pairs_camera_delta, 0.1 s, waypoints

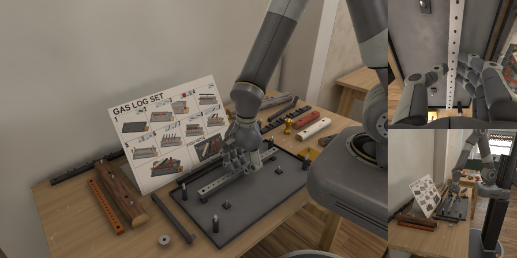R 157 125 877, 3 82 56, -60 -44 67, 15, tips 0 -20 175, 30 19 177, 0 18 178, -30 18 178. Base. Camera 644, -6 -84 -54

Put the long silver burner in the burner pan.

position x=+0 y=+4 z=+2 rotation rx=-0.4 ry=+0.9 rz=+0.3 grip=-14 thumb thumb_x=+0 thumb_y=+36 thumb_z=-19 index index_x=+0 index_y=-20 index_z=-8 middle middle_x=+0 middle_y=-24 middle_z=-10 ring ring_x=+0 ring_y=-22 ring_z=-10 | base forward=-1 left=+0 turn_left=+0.0
